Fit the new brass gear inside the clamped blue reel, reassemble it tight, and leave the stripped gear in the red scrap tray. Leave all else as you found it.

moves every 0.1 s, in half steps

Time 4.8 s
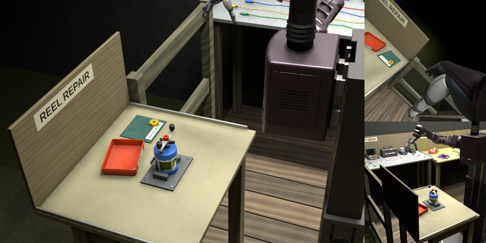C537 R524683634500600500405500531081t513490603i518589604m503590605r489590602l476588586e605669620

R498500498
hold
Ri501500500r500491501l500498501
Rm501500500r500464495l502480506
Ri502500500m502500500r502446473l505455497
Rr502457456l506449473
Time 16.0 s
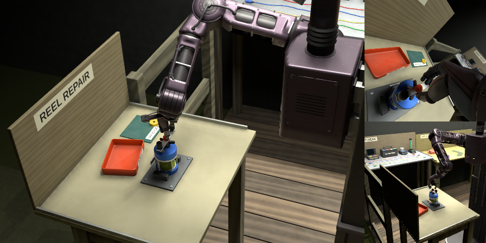C537 R477733549501600501477499597024t513521605i520558605m505558605r491534555l482533550e513645567

R502512498
R502512498
R500512498e499516506
R500510498
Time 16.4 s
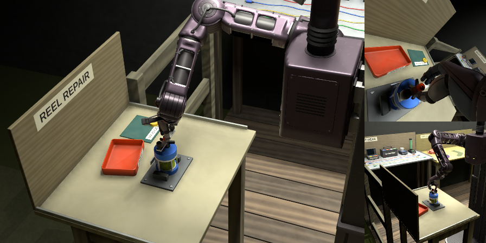C537 R477735549500600501477499597024t513521605i520558605m505558605r491534555l482533550e512647567

R502512498
R502512498
R502498498
hold
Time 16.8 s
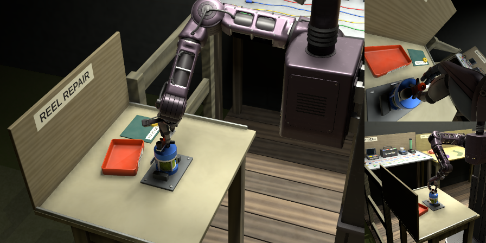C537 R477736549500600501478499597024t513521605i520558605m505558605r491534555l482533550e512649567

hold
hold
hold
hold
R500498498t500504500i500496500m500496500
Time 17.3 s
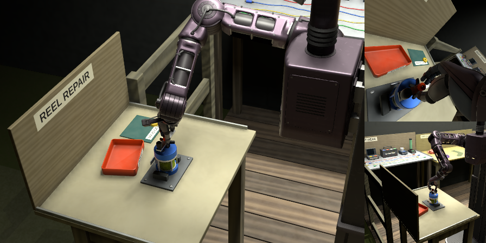C537 R477736549500600501477499597024t513521605i520558605m505558605r491534555l482533550e512649568

R500496498t500506500i500494500m500495500
Rm500495500
R502496498500496500500t500505500i500494500m500495500
R502498498500490500500t500501500i500494500m500495500
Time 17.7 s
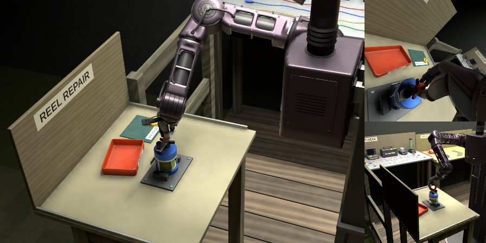C537 R477735549501600501476500597013t513526605i520551606m505552606r491534555l482533550e512648568

R502498500500478500500i500497500m500495500
R502500500500442500500t500506499i499497499m500498499
R502500498498406500500t501513496i499495498m500497498r500500498l500500499e528490562
R504500496498386500500t501519493i499493497m500495497l501500498e546514602
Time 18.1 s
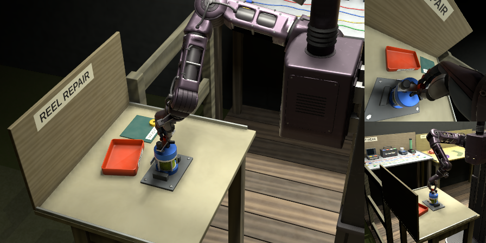C537 R477735549501600500435500576010t513527605i520550606m505551605r491534554l482533549e515646573

R504500498498380500500t501518493i499492496m500494496r500500497e559536617
R502500500500380500500t501516494i498491496m500493496l501500498e571548616
R500498500500380500500r500500498l500500498e576540601
R500498500500380500500r500500498l500500498e572524582
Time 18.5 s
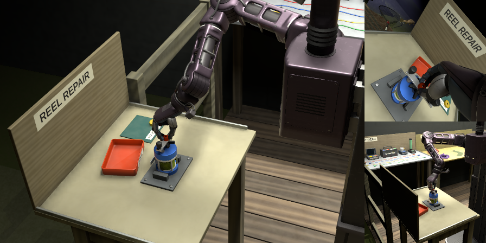C537 R477736549501600501400501503010t513528604i520551605m506551605r492534552l482533547e528654596

R502498498498388500500r500500498l500500498e549502548
R500498498498426502500
Rt501515495i498490497m499492497r500500498l500501498
hold
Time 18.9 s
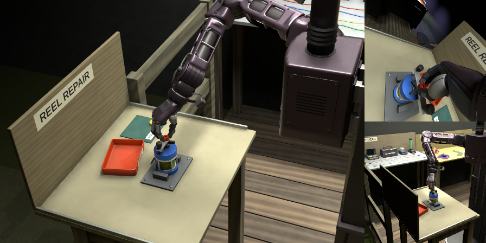C537 R477735549500600500408500461010t513528604i520551605m505551605r492534549l482534544e534653602

R500498498500500500500
Rr500501498l500501499
hold
R502498498500502500500t500508498i499495499m500497499r500500499
Rt499500500i500499500m500500501r500499501l500499501
R502498498500524500500t500498500i500502500m500502500
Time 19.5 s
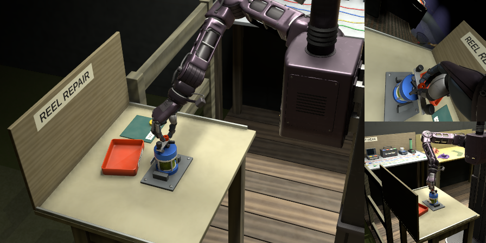C537 R477735549500600500408500461011t513527605i520551606m505551605r492534548l482535543e534653602

R502498498500562500500t500496500i500504500m500504500
R502498498500594500500t500495499i500506499m500506499r500500502l500500501e485552491
R500498498500606500500t500496500i499506499m500505500r500500503l501499503
R500500496502606500500i499503499m500502500r500499503l500500503
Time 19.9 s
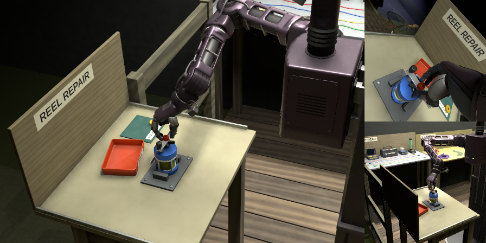C537 R478735550501600499401501514021t513523604i520557605m505557605r492533550l482534545e531662600

R499500494502606500500i500501500r500501504l500500503
R502500496502606500500r500501503l500500502
R500498496502608500500i500499500r500501503e420400377
R498496500504608502500t500506500i500496500m500495500l501499502e434404372
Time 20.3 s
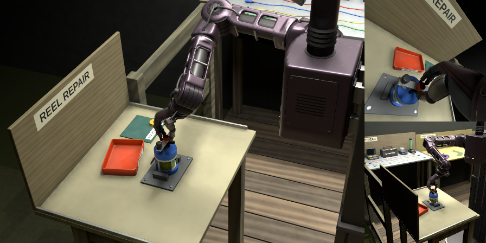C537 R478736549501600499436501577023t513522605i520558605m505557605r492534554l482533548e518656583

R500496498502608500500t500505500i500496500e453444388
R502498498502590500500t500505500i500496500m500495500e472472418
R500496498502556500500t500505500i500496500m500495500e485484449
R500498500500526500500t500500499i500496500m500495500
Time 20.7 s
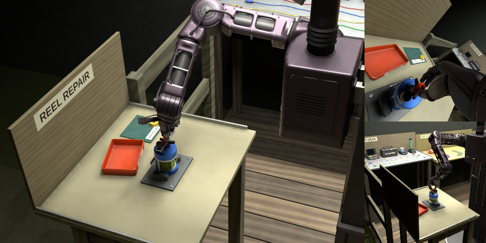C537 R478735549500600500488500599014t512526605i520553605m505552605r492534555l482533550e512649566

R500498500500508500500t500499500i500495500m500495500
R500500500500496500500t501506499i500499500m500499499
R500500498500488500500t502512497i499499499m500498498r500500498l500500499
R500500498500464500500t503517495i499497498m500497497l500500498
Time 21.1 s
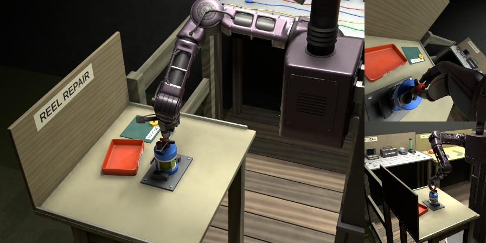C537 R477735549500600500491500600011t512526605i520551605m505549605r492534555l482533550e512648566

R500498500500424500500t502515495r500500497l501500498
R500498500500394500500i499495498m500495498l501500498e525476552
R502498500500380500500t502513496r500500498l501500498e538502589
R500500500500380500500r500500498l500500498e553528614
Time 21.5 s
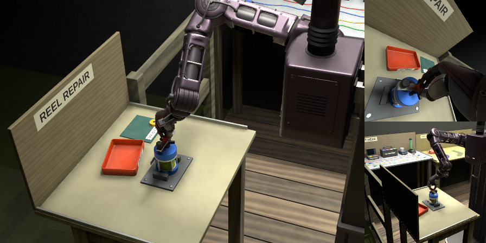C537 R478735549501600500434500575010t512528604i520552605m505549605r492534552l483533547e516646576

R500500498498378500500r500500498l500500498e568544622
R500498498498378500500e577548613
R500498498500380500500t500513496r500500498l500500498e575540593
R502500498500380500500e558516561
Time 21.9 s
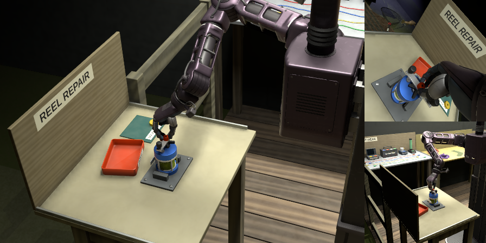C537 R478735550501600500401501512010t513528604i520552605m505549605r492534550l483533545e530654598

R503502494500378500500
R502498496498404502500t500506498i500496499m500497499e497444484
R500496496498452502500t501499500i500499500m500499500r500500501l500500501
R501498494500506500500t501497500i500502500m500501500e514528519
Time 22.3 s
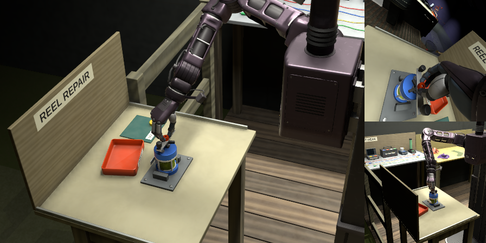C537 R477735550500600500418500442011t513528604i520553605m505550605r492534549l482533544e532647598

R504500496500550500500t501496500i500504500m500504500e530576541
R504500500500578500500t501497500m500504500
R500498500500598502500i500501500m500502499
R498498498502612502500t500498500m500501499e469550475
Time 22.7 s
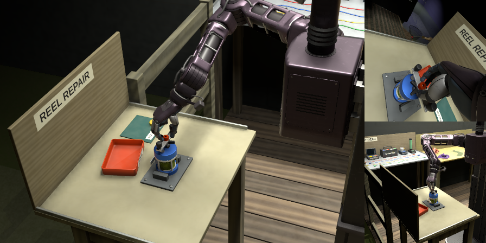C537 R478735550501600500401501484019t513523605i520556605m505555605r492534550l482533545e535661603

R498498496502620502500e443520447
R500498496500622500500t500499500i500501500m500502500r500500502l500500501
R500498496500622500500r500500503
R502500498502622500500t499504500i500498500m501498500r499500505l500500505e411404366
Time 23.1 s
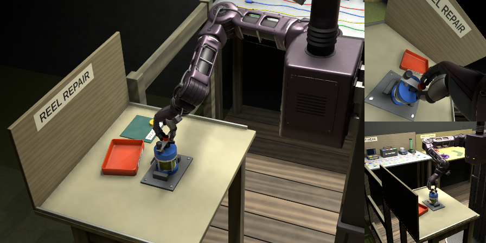C537 R478736549502600498421503561021t513522605i520556605m505556605r492534552l482533546e523663591

R498494500506622501500t499505500i500496500m501496500e424398356
R498494500506622501500t499505500e448438372
R500494498504592502500t500505500i500496500m500501500r500500501e472474418
R500494500502554502500t500500499i500496500e486488453
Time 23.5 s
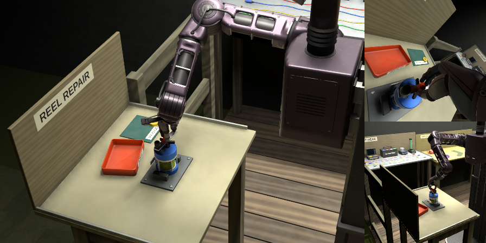C537 R477735549500600500485500599014t512527605i520552605m506553605r491534555l482533550e512649568

R502498500500522500500i500498500
Rt501506498i499499499m500497499
Rt502512497i499498499m500494499r500500498l500500498
Rt502515496i499496498m499493498l501500498
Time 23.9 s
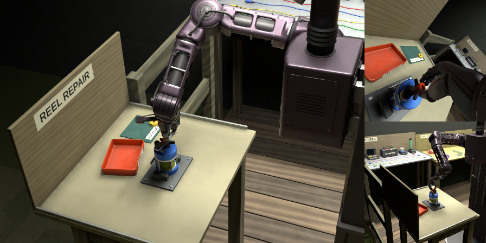C537 R477735549500600500495500600012t512527604i520552605m506553604r491534555l482533550e512649565

Rt502513497r500500497
R500498502502498500500t501511497l501501498
R500498502500490500500i499494499m500497499r500500498
R500498502500470500500r500500498l500500498
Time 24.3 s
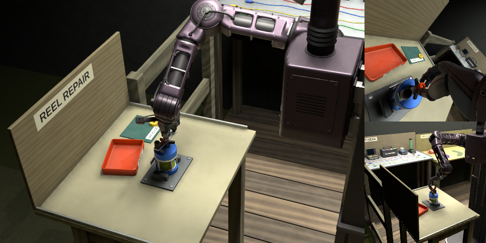C537 R477735549501600500492500600010t512528604i520552605m505551604r492534552l483533547e512649565

R502498502500432500500r500500498l500500498
R500498502500398500500e523480548
R502500502500380500500t502512496i499496498r500500498l500500498e536496583
R502500500498378500500e553526616
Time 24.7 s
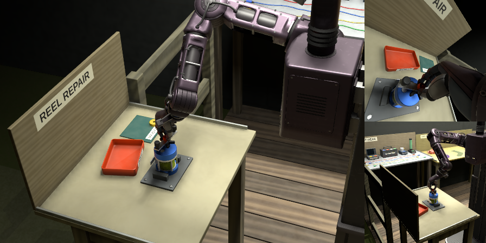C537 R477735549501600500437500578010t512528604i520551605m505551604r492534550l482533545e516646575

R502500500498380500500e568548628
R500498500498378502500t501511496i499494498r500501498l500501499e582558625
R500498500500378502500e580538601
R500498498500380502500e565516568
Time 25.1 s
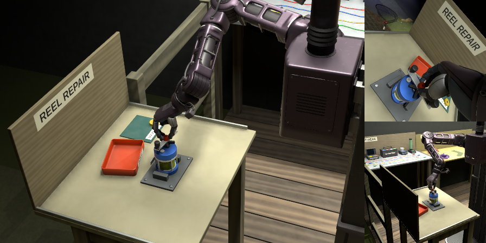C537 R478735550501600500401501517010t513529604i520552605m505551604r492534548l482534544e529654598

R500500496500382500500t500510497r500501499l500501499e537484533
R500500496498396500500t500507498i499495499m500498499
R500498498498438502500t500502500i500499500m500499500l500500501e493458485
R500498496498484502500t501498500i500502500m500501500r500499501l500499501
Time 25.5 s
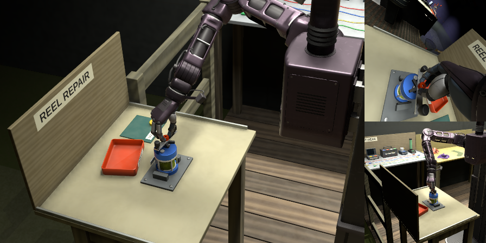C537 R477735550501600501418501443011t512529604i521552605m505552604r492535547l482535543e532648599

R502500496500534500500t501497500i500504500m500503500
R502500498500568500500t501497500i500505500m500504500
R500498500500592502500i500502500
R498496498502606502500e483560488
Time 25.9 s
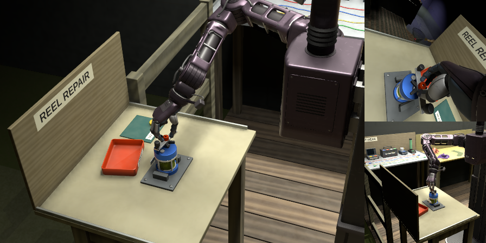C537 R478735550501600500403501478018t513525604i521557605m505555605r492534548l481534544e536661604

R498498496502616502500t500497500r500500502l501500501e452530456
R499498494502620502500i499501500m501501500r500501504l501498502e427490431
R499498494502620502500r500500504l501499504
R500500496502620500500
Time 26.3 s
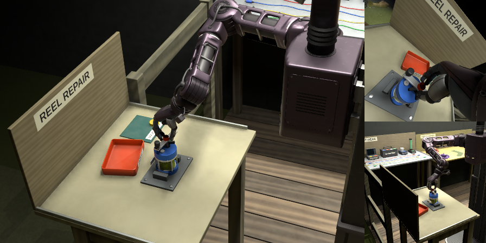C537 R477735549500600499417501555021t513523604i520557605m505557605r492534552l482532546e524662592

R500498498502620500500t500505500i500496500m500496500r500499504l500500504e425408368
R500496500504620500500t500505500r500500503e441420369
R500494498504604500500i500496500l500500502e462456395
R500496498502568500500t500499500i500495500m500496501e480482438
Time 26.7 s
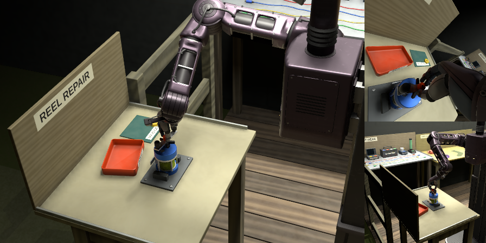C537 R477735549500600500480500598014t513526605i520553605m505553605r492534555l482532550e513649569

R500498500500534500500m500496501
R502498500500510500500m500496500
R502500500500498500500t500504499i500499499m500499499
R502500498502488500500t501509498i499497499m500498498r500500499l500500499
